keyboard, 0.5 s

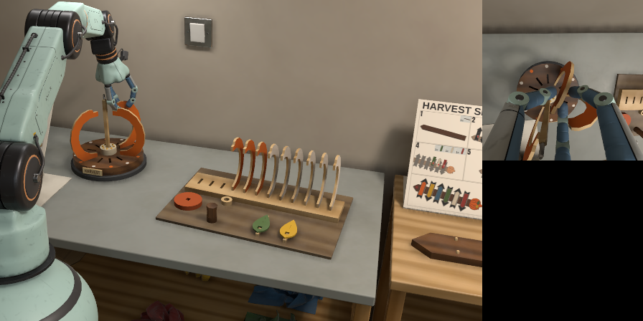R -332 648 1617, 17 97 17, 69 1 -72, 22, tips 0 -19 146, 16 10 147, -16 10 147. Base. Camera 831, 1 45 89, 100 -3 0

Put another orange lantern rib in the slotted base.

> d7 r36 s4 q1 x1
